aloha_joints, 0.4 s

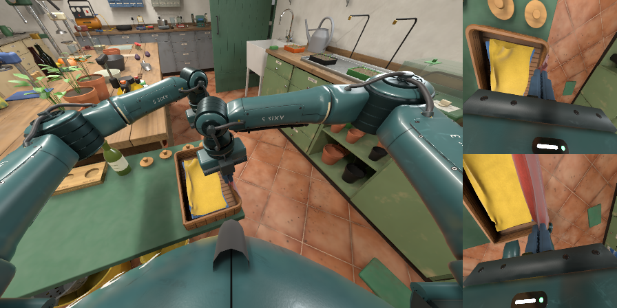R joints 96 10 -96 102 -88 91 72, 378 10 931, 5 -13 -99, 33 -93 14, 2. L joints 83 20 -78 69 -97 89 68, 569 76 931, 5 -13 -99, 32 -93 14, 2. Torso joints 365. Base. Head 0 45. Camera 111 0 1296, 71 0 -71, 0 -100 0
[1.447, 0.343, -1.366, 1.213, -1.686, 1.547, 1.185, 0.02, 1.669, 0.173, -1.678, 1.786, -1.540, 1.592, 1.262, 0.02, 0.365, 0.000, 0.000, 0.000, 0.000, 0.785]

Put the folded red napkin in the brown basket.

[1.404, 0.454, -1.354, 1.320, -1.686, 1.505, 1.177, 0.00, 1.654, 0.060, -1.702, 1.729, -1.560, 1.600, 1.311, 0.05, 0.365, 0.000, 0.000, 0.000, 0.002, 0.783]
